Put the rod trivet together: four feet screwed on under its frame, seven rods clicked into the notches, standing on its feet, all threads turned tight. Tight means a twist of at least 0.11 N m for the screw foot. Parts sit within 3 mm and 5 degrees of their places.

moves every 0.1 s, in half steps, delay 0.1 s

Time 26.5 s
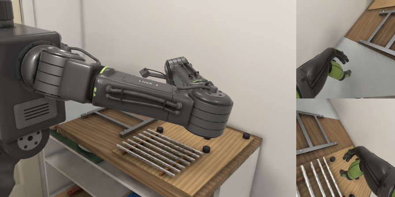C521 R521603483500600500509500600036t515521624i524572625m507573625r490540566l478539560e531556383 L424603564500600500411500454028t515475625i524432626m506431626r490460566l479461559e328544535

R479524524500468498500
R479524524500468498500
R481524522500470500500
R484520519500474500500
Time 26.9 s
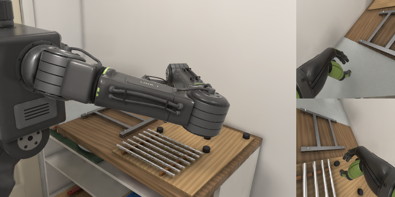C521 R517608488501600500487500599036t515521624i524572625m507573625r490540566l478539560e531559390 L424603564500600500411500454028t515475625i523432626m506431626r490460566l479461559e328544535

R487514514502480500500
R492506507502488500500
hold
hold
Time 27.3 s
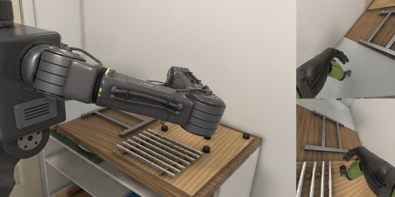C521 R514612492500600500469500595036t515521624i524572625m507573625r490540566l478539560e531562394 L424603564500600500411500454028t515475625i524432626m506431626r490460566l479461559e328544535

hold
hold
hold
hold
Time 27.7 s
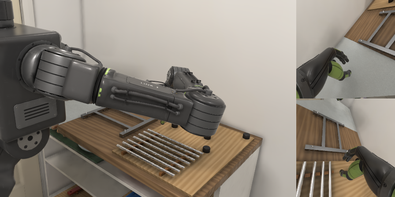C521 R514612492500600500469500595036t515521624i524572625m507573625r490540566l478539560e531562395 L424603564500600500411500454028t515475625i524432626m506431626r490460566l479461559e328544535

R504498499500508500500
R510498502500518500500
R516498503500526500500
R517498506500530500500
